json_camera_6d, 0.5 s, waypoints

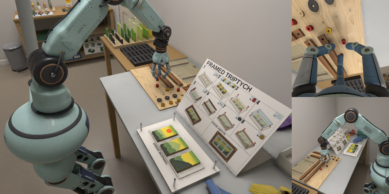R 82 -124 1164, 1 81 59, -89 -26 38, 33, tips 0 -24 146, 21 12 147, -22 12 147. Base. Camera 1478, -1 -81 -59
{"arm": {"position": [0.082, -0.124, 1.164], "rotation": [-0.460, 0.527, -0.715, -0.888, -0.263, 0.378], "gripper": 0.033, "thumb": [0.000, -0.024, 0.146], "index": [0.021, 0.012, 0.147], "middle": [-0.022, 0.012, 0.147]}, "base": [0.000, 0.000, 0.000]}

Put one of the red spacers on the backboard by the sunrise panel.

{"arm": {"position": [0.069, -0.101, 1.188], "rotation": [-0.460, 0.526, -0.715, -0.888, -0.262, 0.378], "gripper": 0.032, "thumb": [0.000, -0.024, 0.146], "index": [0.020, 0.012, 0.147], "middle": [-0.021, 0.012, 0.147]}, "base": [0.000, 0.000, 0.000]}
